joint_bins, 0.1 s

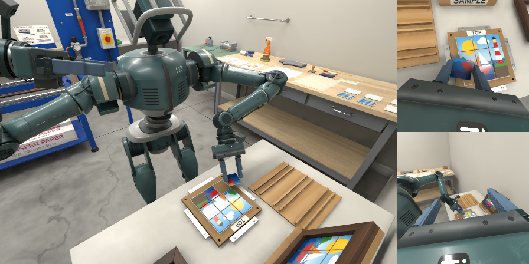R joints 51 69 1 114 -45 69 -33, 358 -226 488, 31 94 -17, 94 -27 23, 110. L joints 87 42 -108 128 -146 68 86, 444 96 72, 61 -17 -77, -28 -96 0, 47. Torso joints 398. Base. Camera 786 -275 603, -69 44 -57, 53 84 1

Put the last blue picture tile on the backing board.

136 128 123 126 128 129 130 255 126 114 128 125 128 148 150 103 124 128 128 128
